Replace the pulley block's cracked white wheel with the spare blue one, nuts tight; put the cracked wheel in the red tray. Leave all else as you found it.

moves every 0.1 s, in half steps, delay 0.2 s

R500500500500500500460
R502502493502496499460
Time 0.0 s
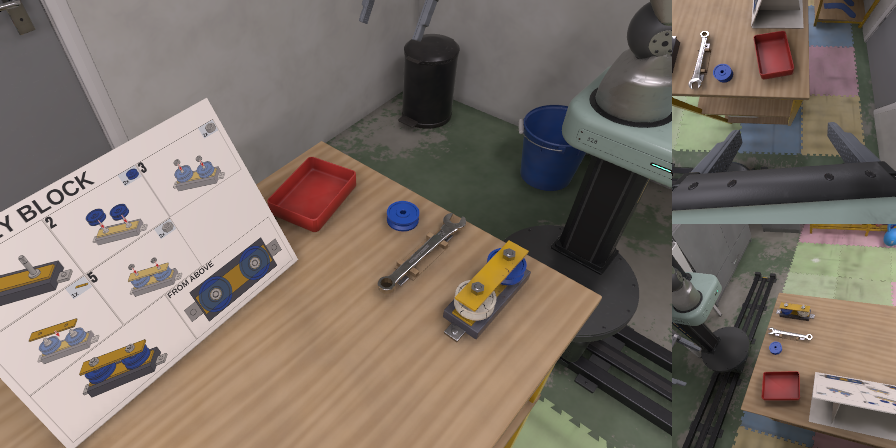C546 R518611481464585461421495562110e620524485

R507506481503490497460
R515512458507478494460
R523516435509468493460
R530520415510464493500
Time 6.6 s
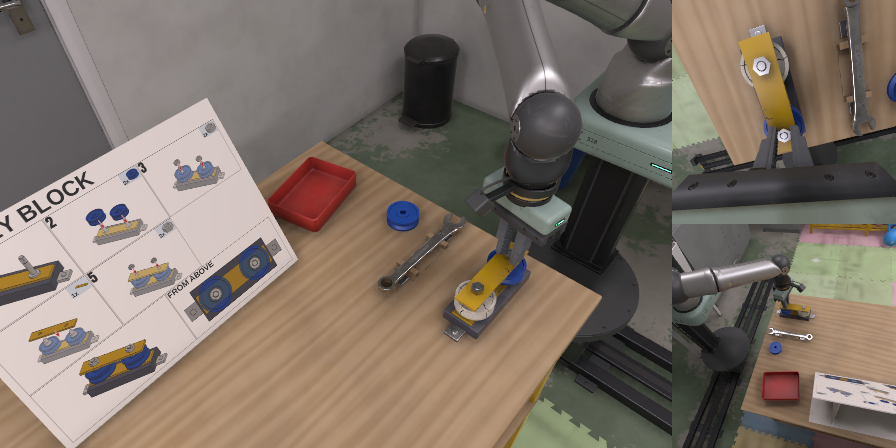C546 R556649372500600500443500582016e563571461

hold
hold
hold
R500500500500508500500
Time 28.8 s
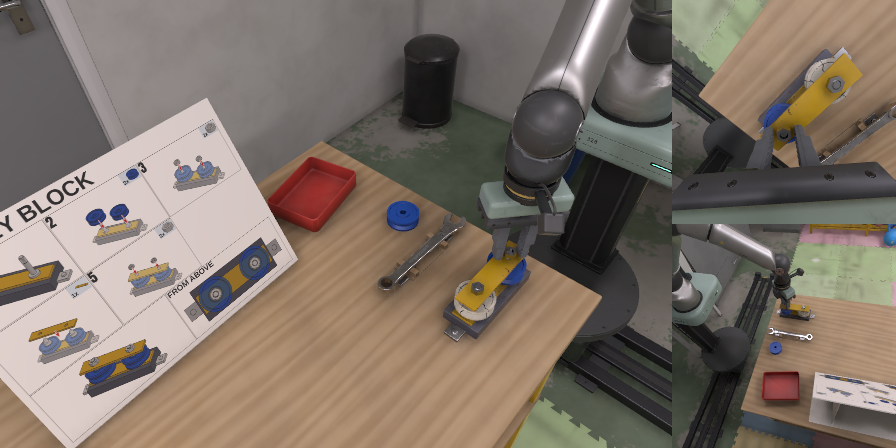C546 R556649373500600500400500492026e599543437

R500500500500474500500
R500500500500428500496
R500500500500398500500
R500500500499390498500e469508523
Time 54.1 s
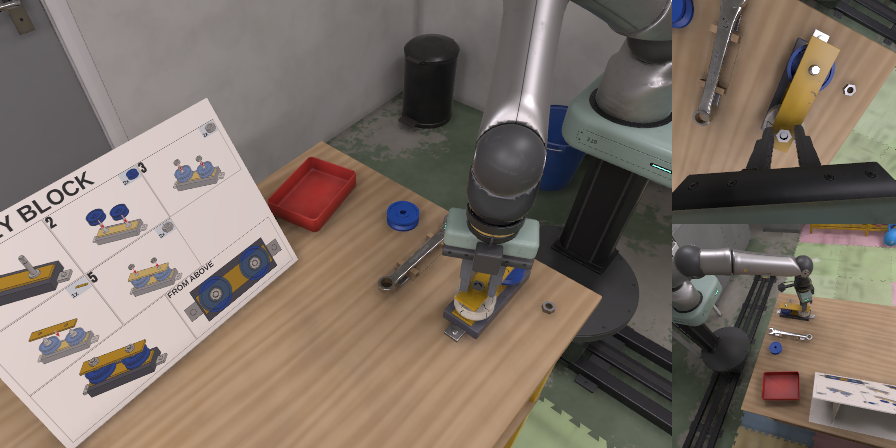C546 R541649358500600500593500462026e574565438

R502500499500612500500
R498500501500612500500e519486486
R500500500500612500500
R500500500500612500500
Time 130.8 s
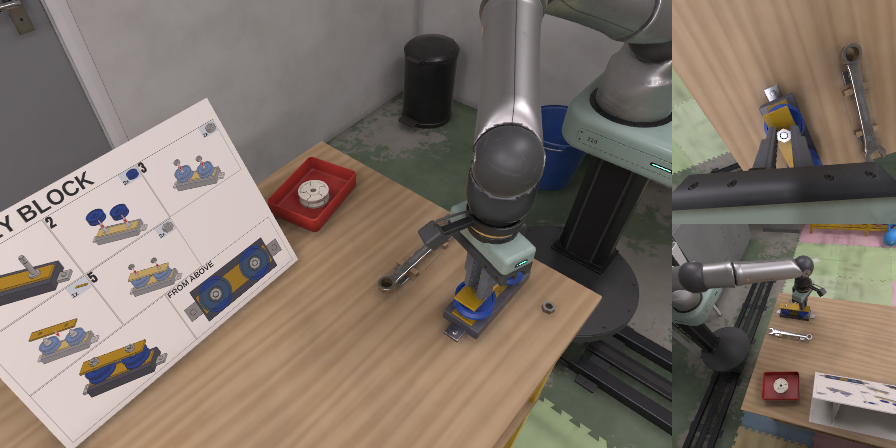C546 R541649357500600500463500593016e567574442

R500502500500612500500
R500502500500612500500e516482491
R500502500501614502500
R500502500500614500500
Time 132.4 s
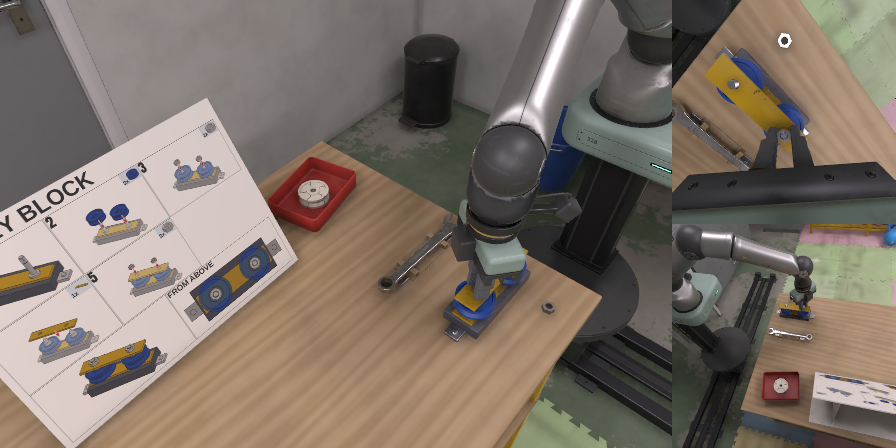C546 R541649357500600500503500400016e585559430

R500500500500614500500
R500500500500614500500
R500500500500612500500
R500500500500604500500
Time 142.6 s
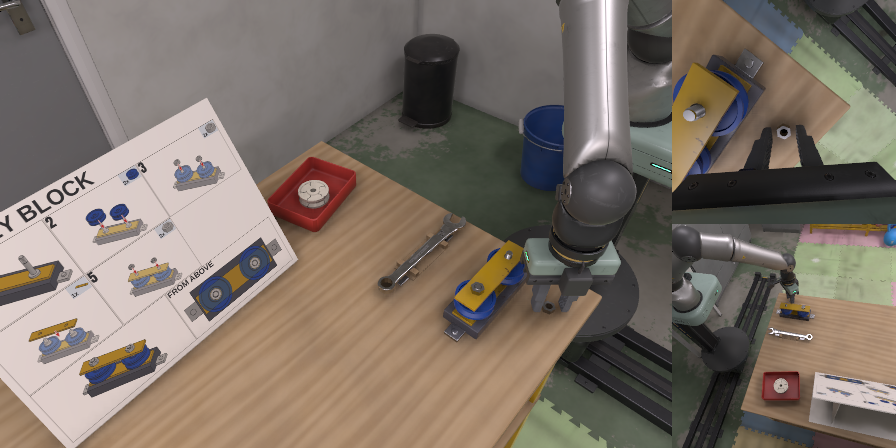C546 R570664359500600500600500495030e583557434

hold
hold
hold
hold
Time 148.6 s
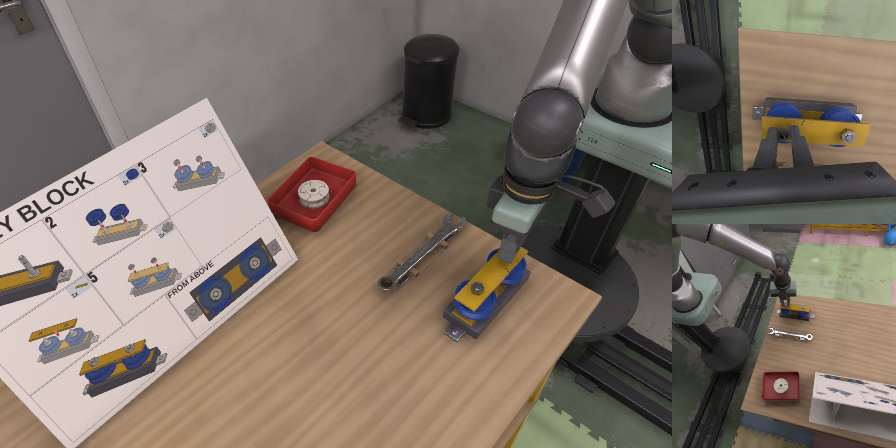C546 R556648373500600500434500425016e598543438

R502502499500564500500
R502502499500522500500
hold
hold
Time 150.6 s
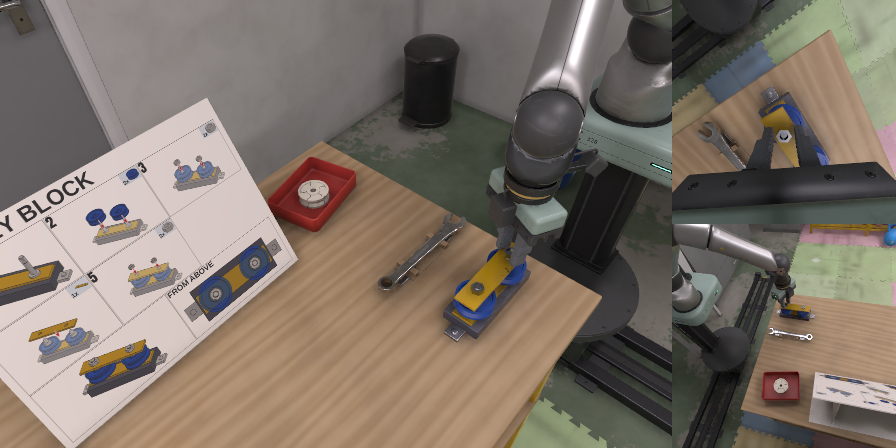C546 R556649372500600500542500409027e591545442

R500500500500386500500
R498500501500388500500e467520524
R500500500500388500500
R500500500500388500500
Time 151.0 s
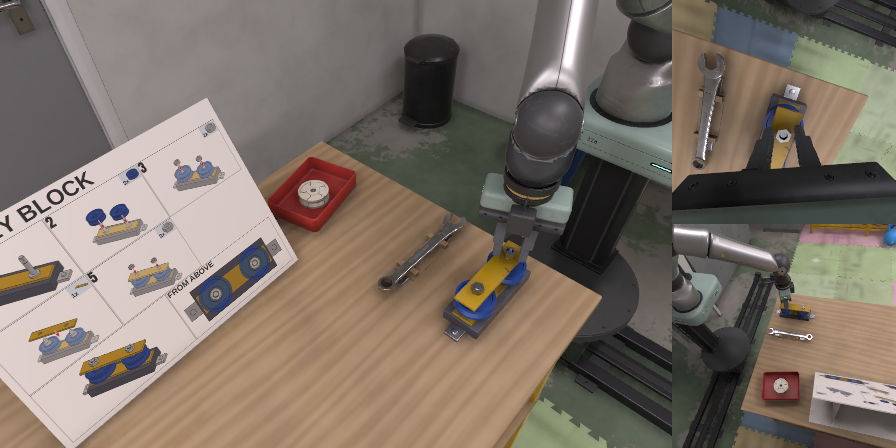C546 R556649372500600500596500474027e585548447

R500502500500388500500
R500500500500388500500e466528520
R500500500500388500500
R500500500500388500500
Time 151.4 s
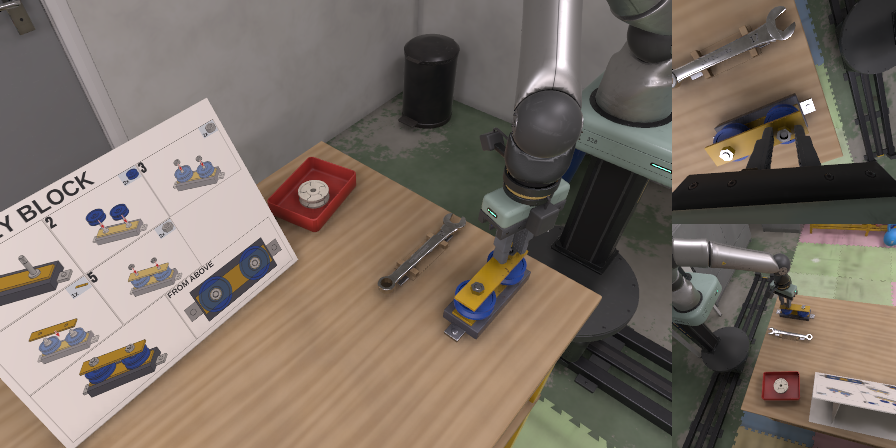C546 R556649372500600500583500556027e578553452

R500502500500388500500
R500502500500388500500e469534517
R500500500500388500500
R500500500500388500500
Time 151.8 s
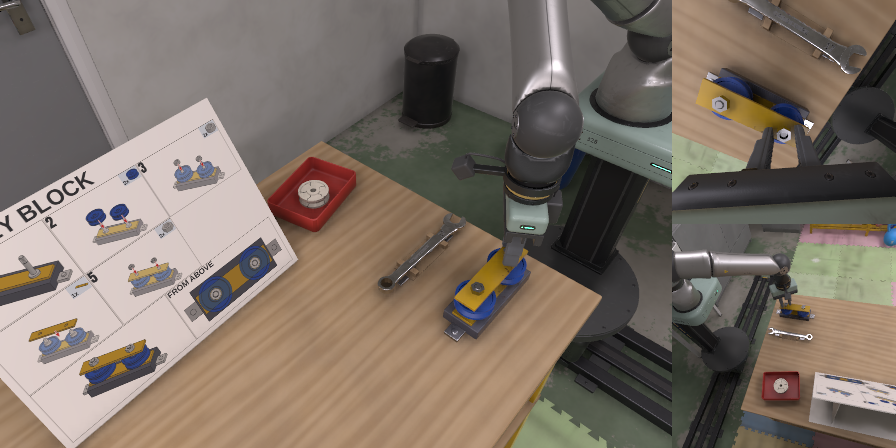C546 R556649373500600500511500599027e572559456

R502500499500394500500e477532513
R500502500500432500500
R498500501500472500487
R500500500
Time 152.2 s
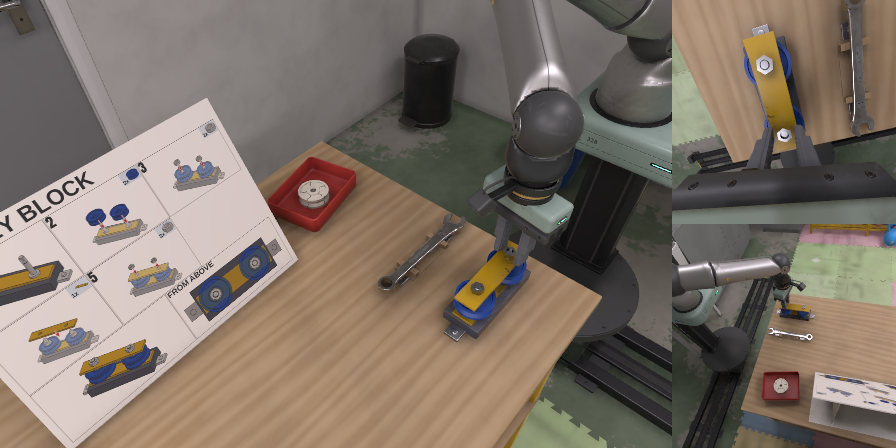C546 R556649372500600500436500577027e566566459

hold
R500502500500500500500
R500502500500508500500
R500502500500548500496
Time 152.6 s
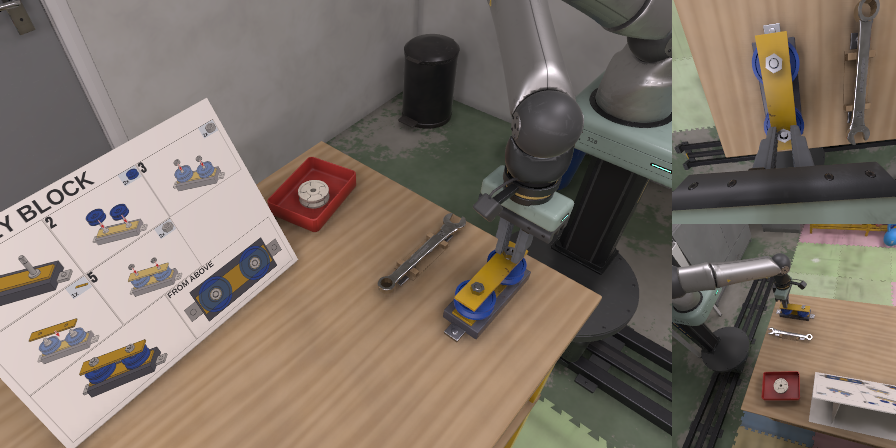C546 R556649372500600500431500573017e565567460

R500502500500592500500
R500502500500610500500e522470490
R500502500500612500500
R500502500500614500500
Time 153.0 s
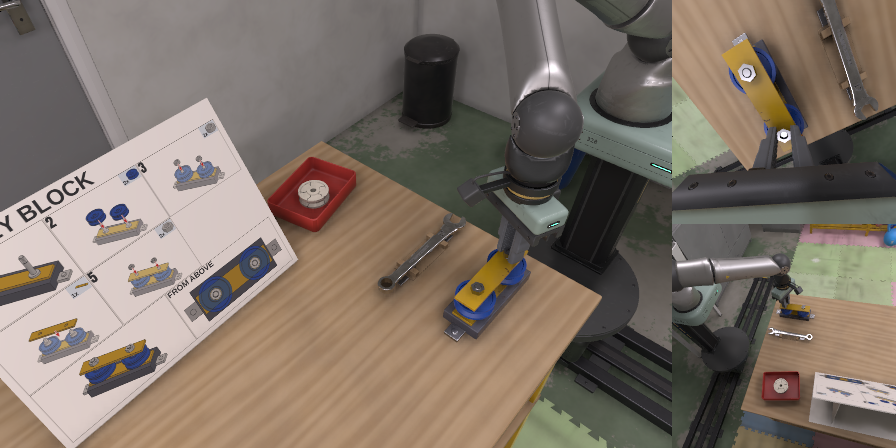C546 R556649372500600500472500596016e567564458

R500502500500614500500e527472484
R500502500500612500500
R500502500500612500500
R500502500500612500500
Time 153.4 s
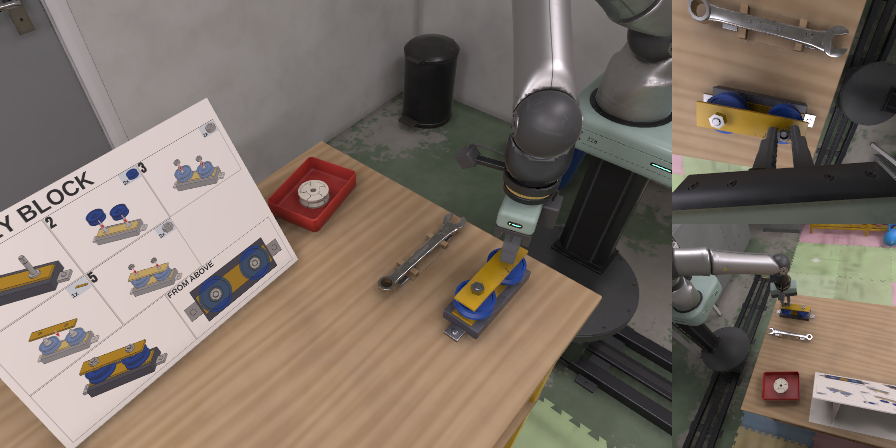C546 R556649372500600500556500583016e573557455

R500502500500614500500e528478482
R500502500502614499500
R500502500500612500500
R500502500500612500500
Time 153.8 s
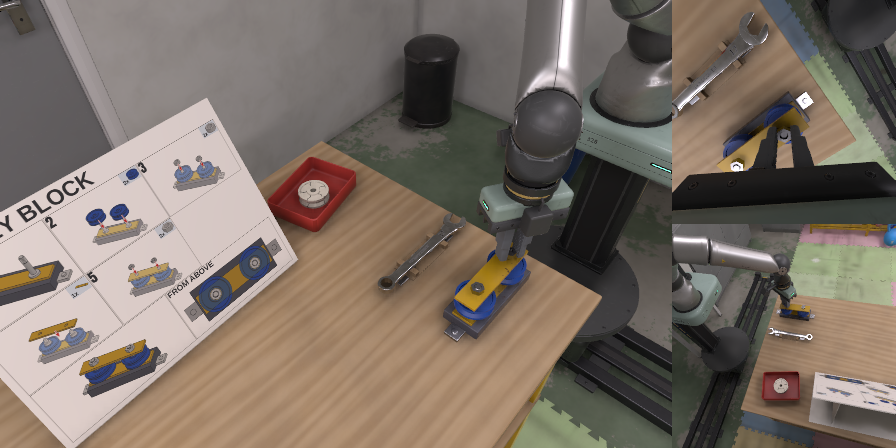C546 R556649372500600500599500510016e580551451

R500502500500612500500e526486480
R500502500500612500500
R500502500500614500500
R500502500500614500500
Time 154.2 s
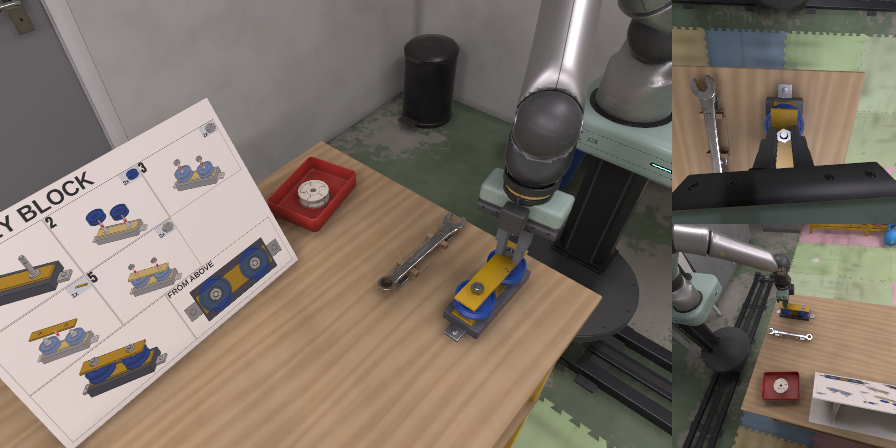C546 R556649372500600500572500431016e587547446

R500502500500612500500
R500502500500612500500e522492481
R500502500500614500500
R500502500500614500500
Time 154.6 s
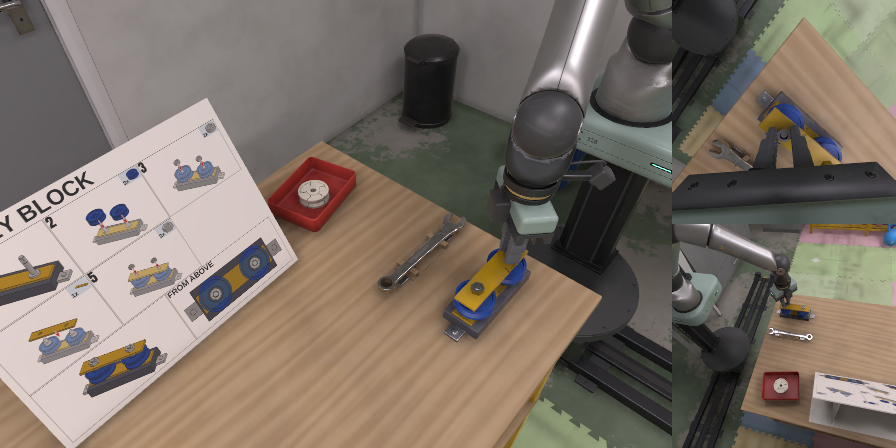C546 R556649372500600500494500400016e593544441

R500502500500612500500
R500502500500612500500
R500502500500606500500e518498484
R500502500500564500500
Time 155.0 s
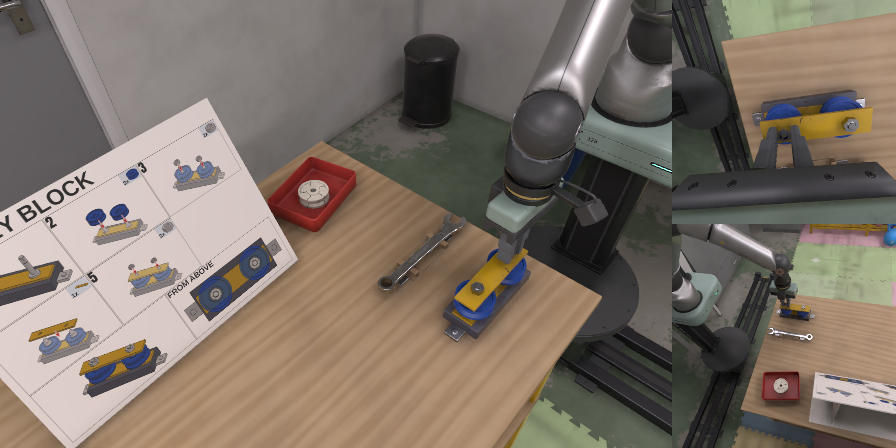C546 R556649372500600500419500441016e599543436

R500500500500522500500
hold
hold
R500500500500498500510
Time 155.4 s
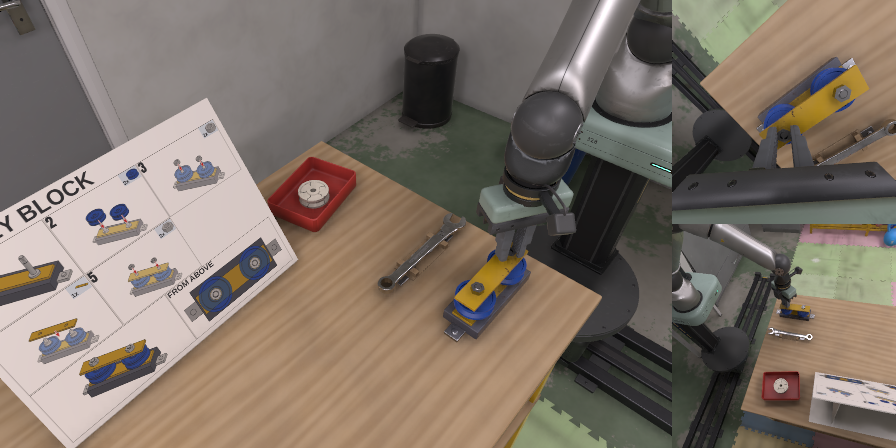C546 R556649372500600500403500478016e602542434

hold
hold
hold
R500500500500492500500
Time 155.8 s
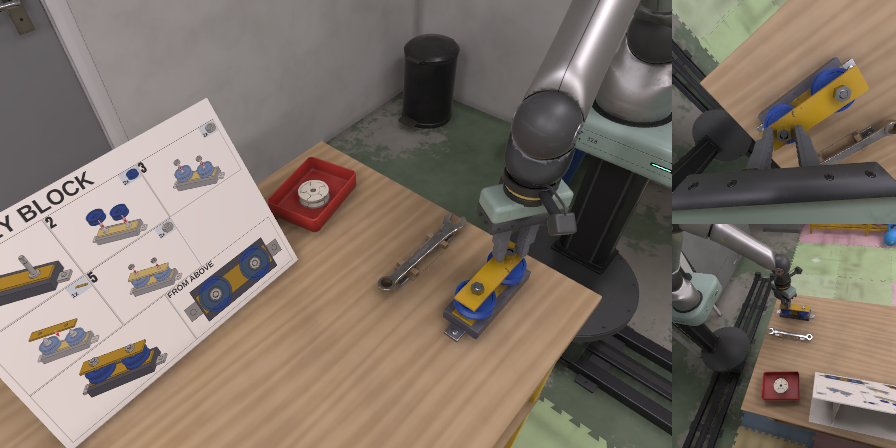C546 R556649372500600500403500477026e602542434

R500500500500452500500
R500500500500410500500
R500500500500392500500
R500500500500388500500
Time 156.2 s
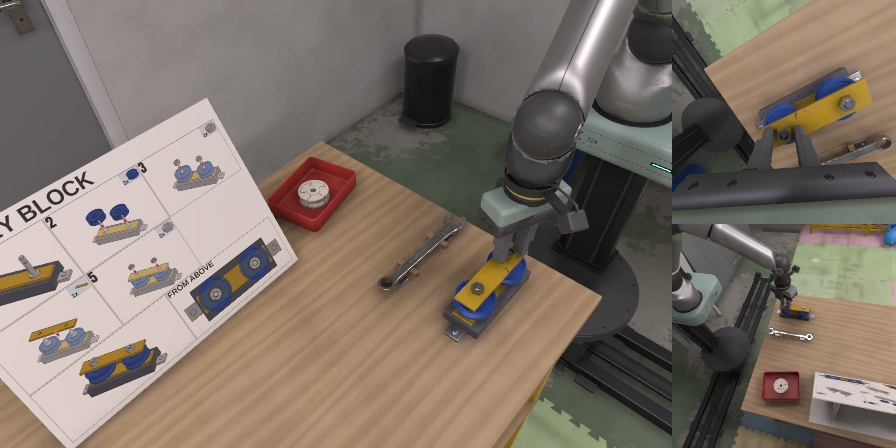C546 R556649372500600500412500453026e601543435

R500502500500386500500e469508523
R500502500500388500500
R500500500500388500500
R502498499500388500500
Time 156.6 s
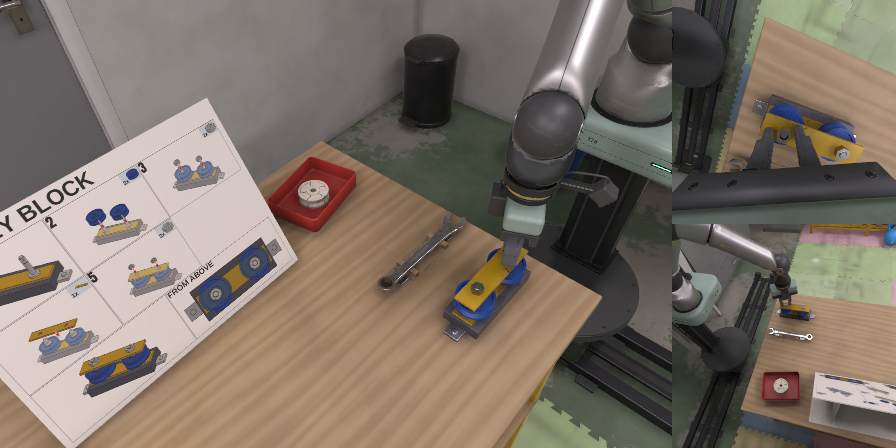C546 R556649372500600500479500402026e595544439

R500500500502388499500e469514523
R500502500502388499500
R498500501499388498500
R500500500499388498500
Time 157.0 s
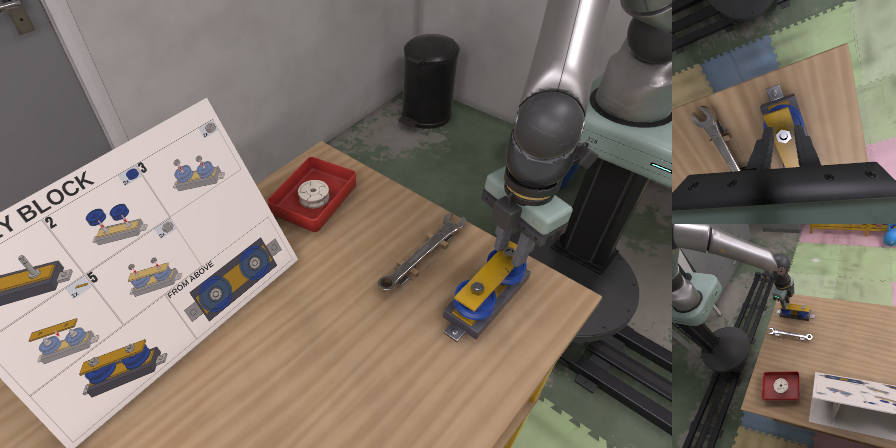C546 R556649372500600500561500421026e589546444

R500500500500388500500
R502500499500388500500e469520521
R500500500500388500500
R498502501500388500500
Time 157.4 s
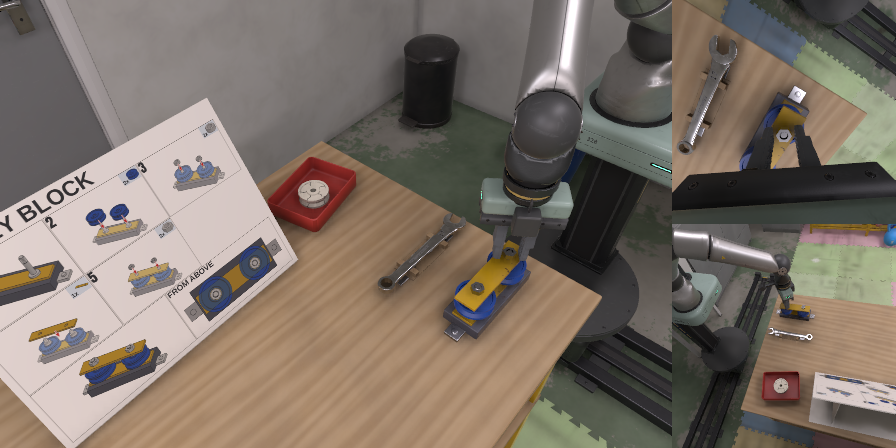C546 R556649372500600500600500495026e583549448

R502500499500388500500e469526521
R500500500500388500500
R498502501500388500500
R500502500500388500500e470530519
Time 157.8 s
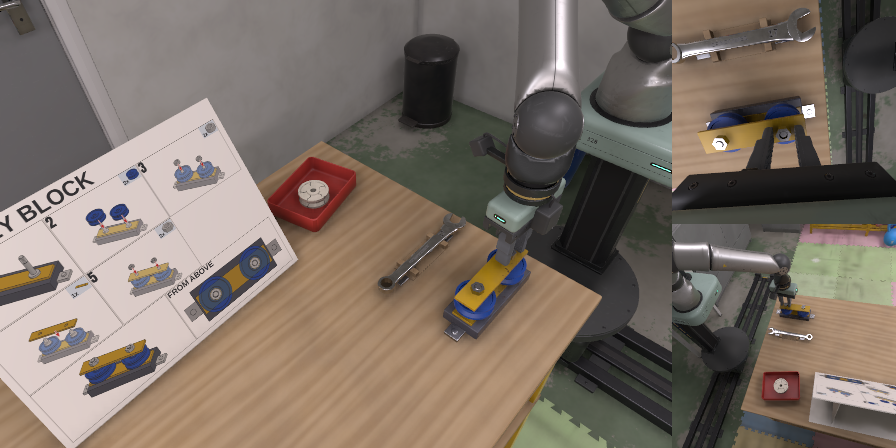C546 R556649372500600500569500573026e576555453

R500500500500388500500
R500500500500388500500
R502500499500388500500e473534516
R500502500500396500500
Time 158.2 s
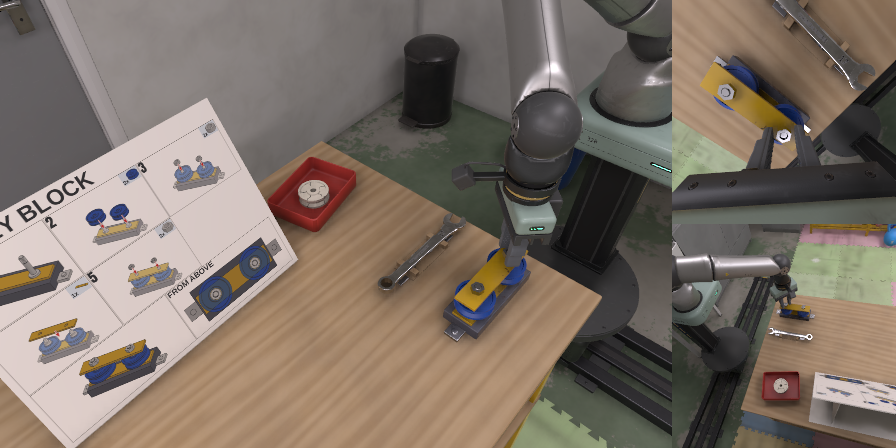C546 R556649372500600500489500599026e569561457

R498502501500432500500
R500500500500472500487
R502500499500492500500
hold
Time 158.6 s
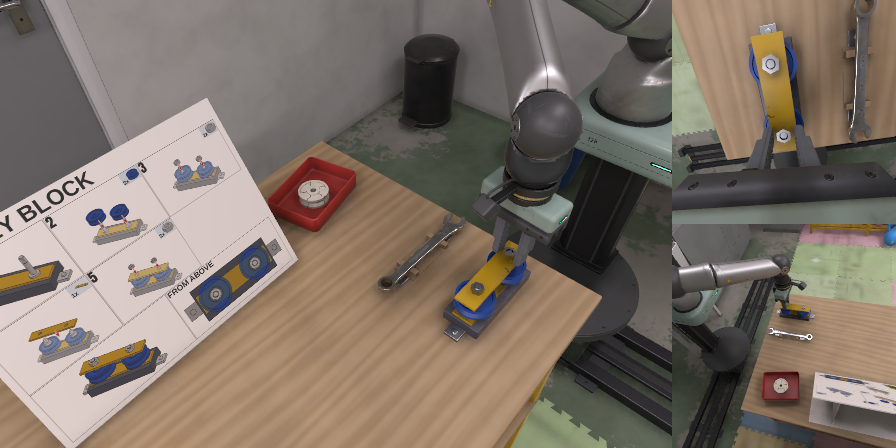C546 R556649372500600500432500574025e565567459

hold
R500500500500508500496
R500500500500548500500
R500500500500592500500e518476491
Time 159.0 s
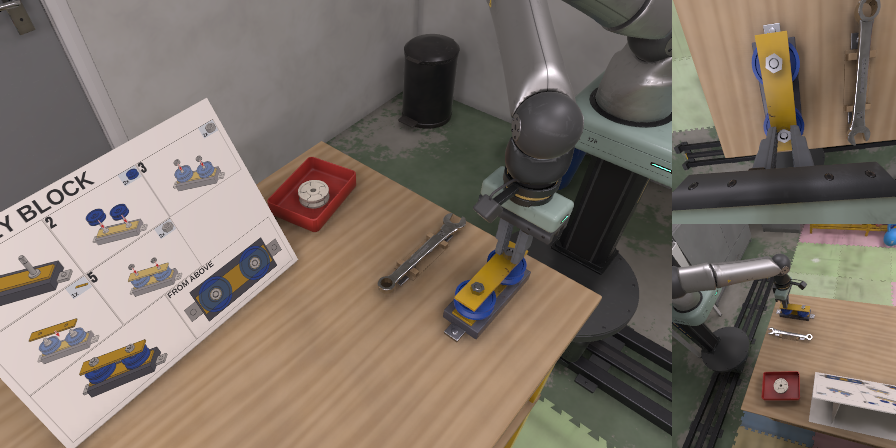C546 R556649372500600500432500573017e565567460

R500500500500610500500
R500500500500614500500
R500500500500614500500
R500500500500614500500e525472487
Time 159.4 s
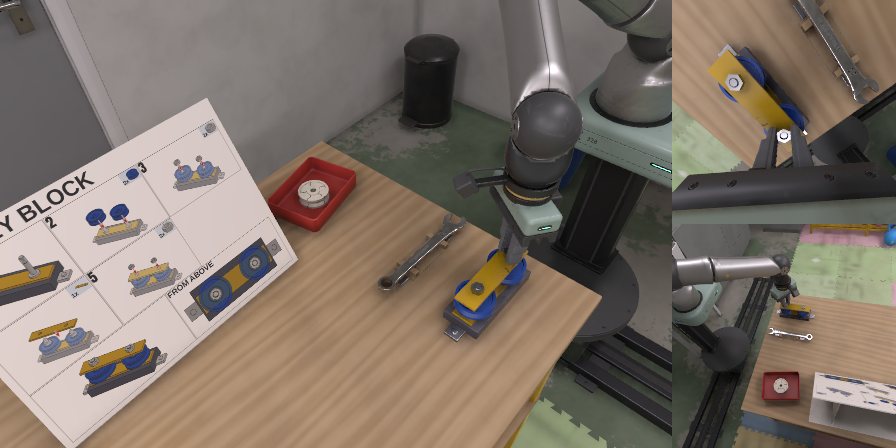C546 R556649372500600500493500600016e568563458

R500500500500612500500
R500500500500612500500
R500500500500614500500
R500500500500612500500e528478482
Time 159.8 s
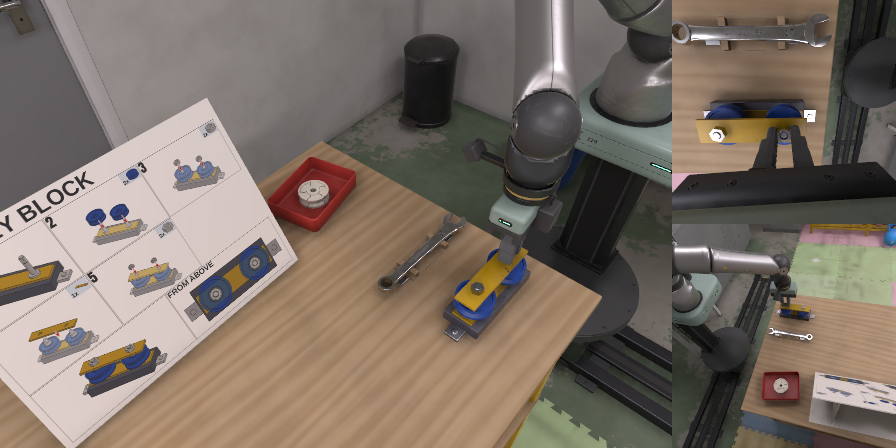C546 R556649372500600500572500569016e574556454

R500500500500612500500
R500500500500614500500
R500500500500614500500
R500500500500612500500e526484480
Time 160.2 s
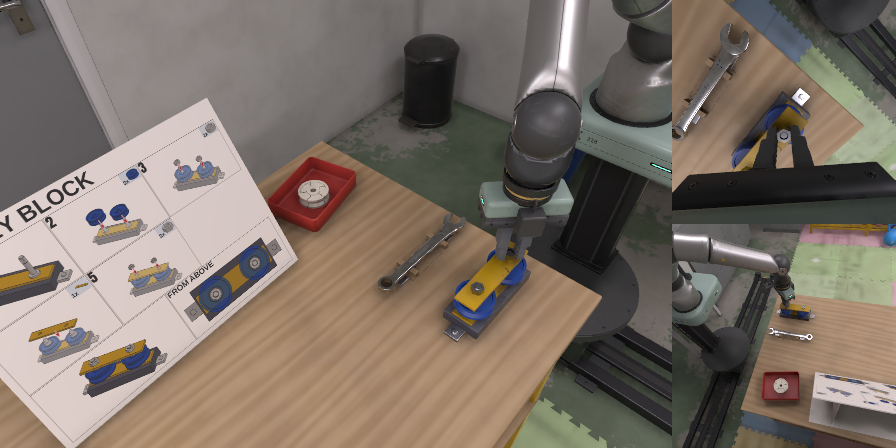C546 R556649372500600500599500489016e581550450

R500500500500612500500
R500500500500614500500
R500500500500614500500
R500500500500612500500e524492483
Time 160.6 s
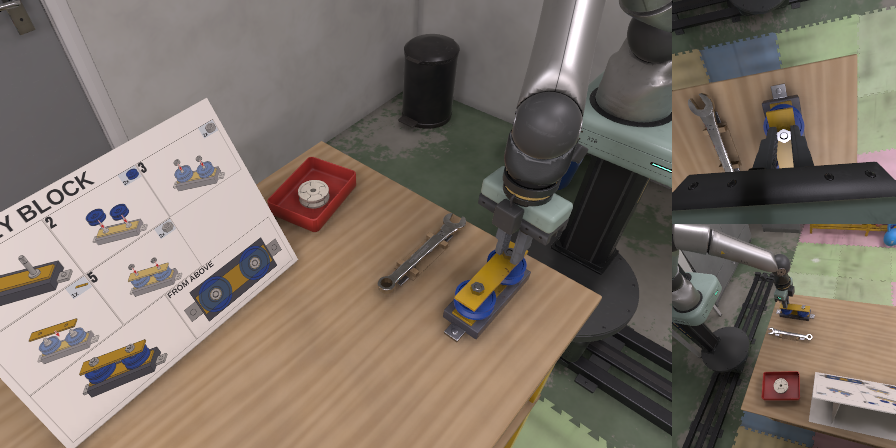C546 R556649372500600500555500417016e588546445

R500500500500612500500
R500500500500614500500
R500500500500614500500
R500500500500612500500
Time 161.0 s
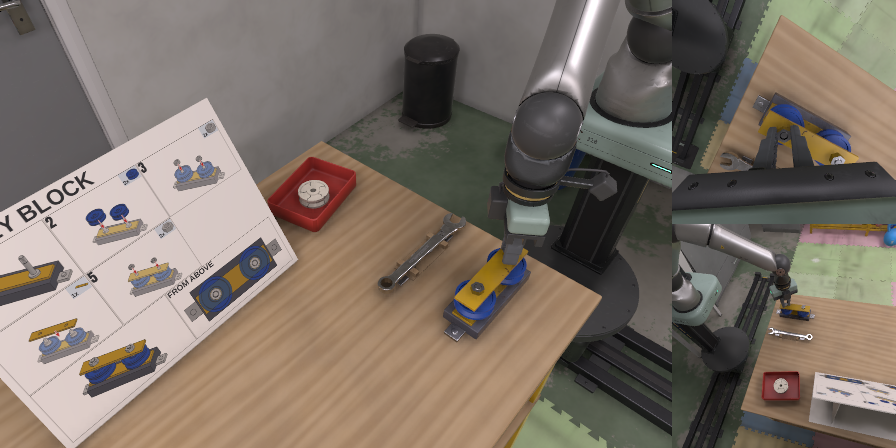C546 R556649372500600500472500404016e594544440

R500500500500612500500e522496481
R500500500500606500500
R500500500500566500500
hold
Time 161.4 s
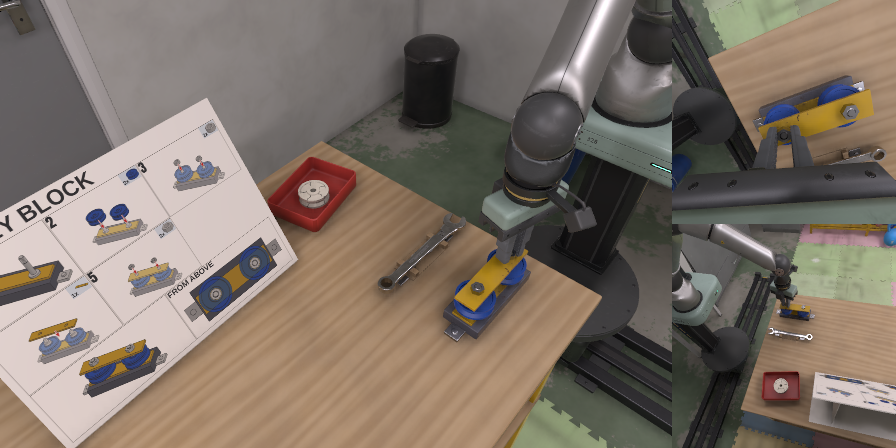C546 R556649372500600500409500459016e600543435

hold
hold
R500500500500500500510
hold
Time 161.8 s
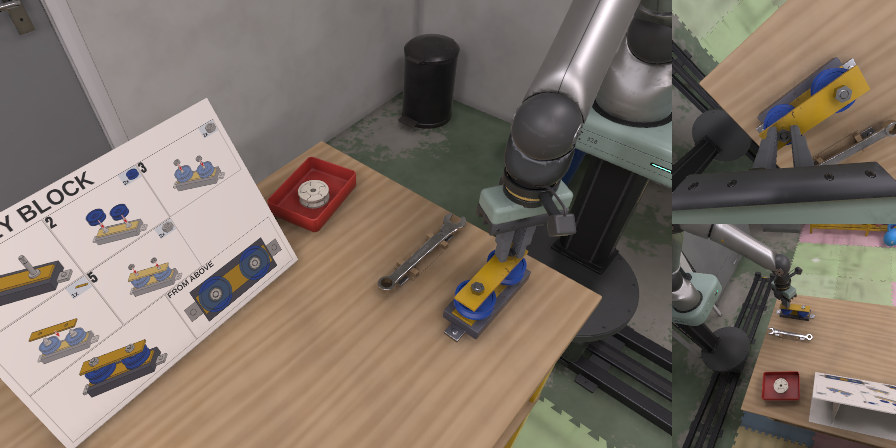C546 R556649372500600500403500477016e602543434

hold
hold
R500500500500474500500
R500500500500428500500
R501500502500398500500
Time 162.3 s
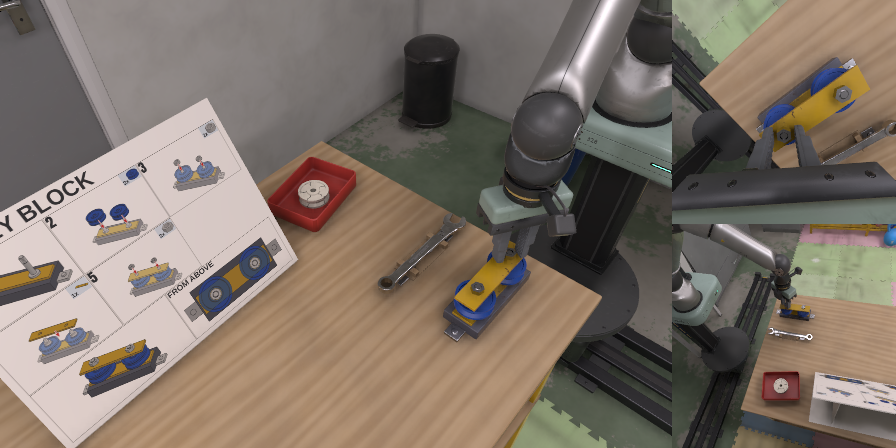C546 R556649372500600500403500474026e602543434

R500500500500388500500e471506523
R500500500500388500500
R500500500500388500500
R502500499500388500500
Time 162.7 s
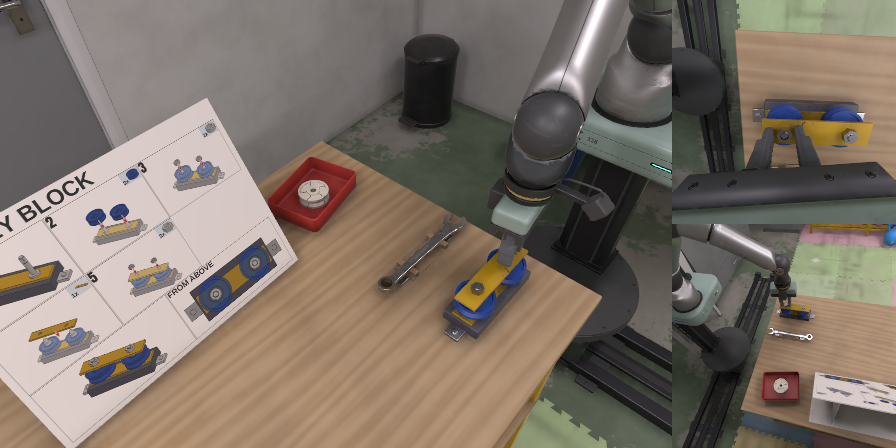C546 R556649372500600500449500414026e597543438

R500500500500388500500e469512521
R498500501502388499500
R500500500502388499500
R502500499500388500500
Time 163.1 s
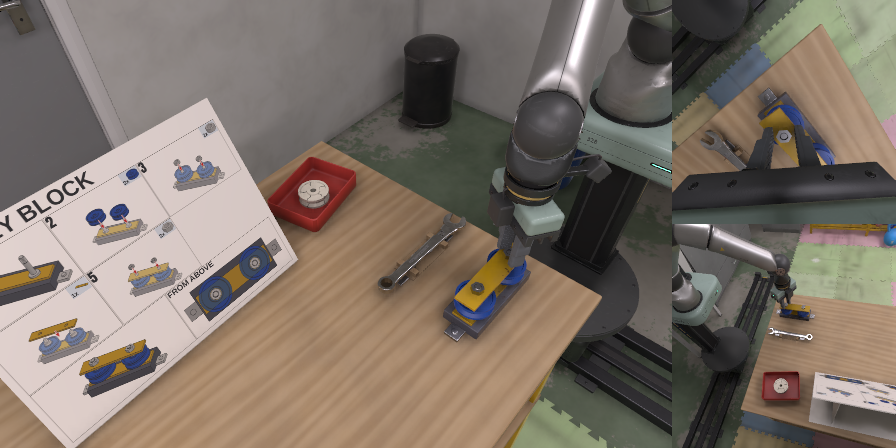C546 R556649373500600500532500405026e591545442

R500500500499388498500e467516524
R500502500499388498500
R498502501500388500500
R502500499500388500500e469522521
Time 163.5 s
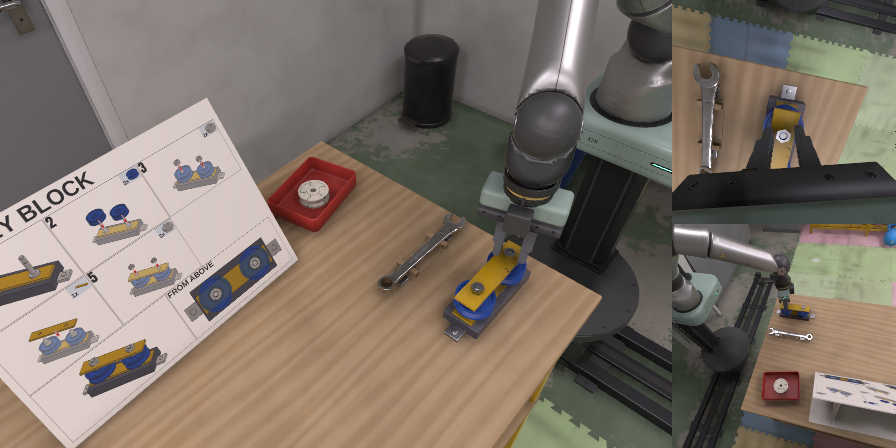C546 R556649372500600500593500463026e585548447

R499500498500388500500
R498500501500388500500
R502500499500388500500e471526521
R500502500500388500500
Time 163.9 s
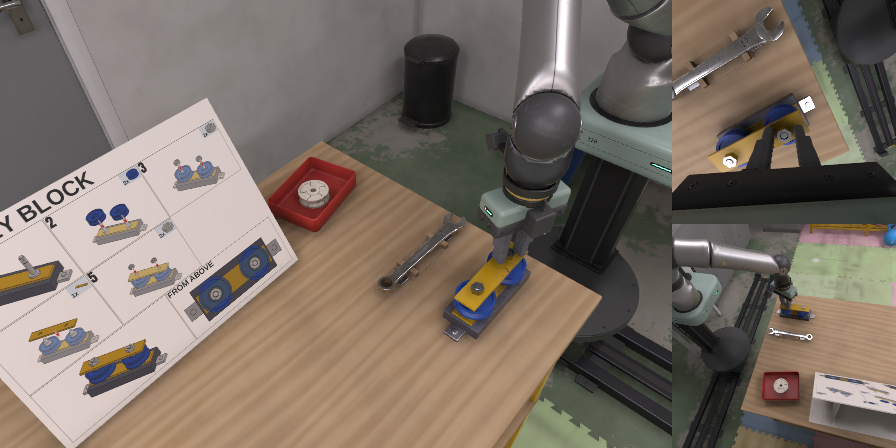C546 R556649372500600500588500547026e578553452

R500500500500388500500
R500500500500388500500e472530518
R500502500500388500500
R500502500500388500500
